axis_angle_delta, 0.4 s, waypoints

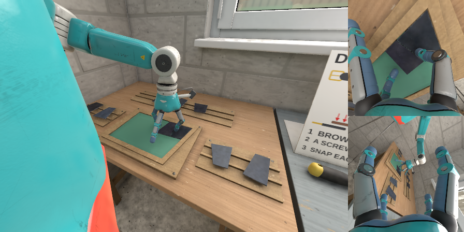R 335 -90 206, -35 93 -7, 89 36 27, 126, tips 0 -73 123, 72 0 123, 0 72 123, -72 0 123. L 323 377 24, -3 -2 -100, 48 -87 0, 50, tips 0 32 123, 93 0 111, 0 -32 123, -95 0 110. Base. Head 54 34. Camera 128 71 313, 49 67 -57, 81 -59 0

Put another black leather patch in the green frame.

left position: -1.1 1.5 2.5; rotation: 0.08 -0.15 0.98 14.7; gripper: 6.0; thumb: 0.0 0.5 0.0; index: 0.3 0.0 -0.3; middle: 0.0 -0.5 0.0; ring: -0.1 0.0 -0.1
base: 0.0 0.0 0.0
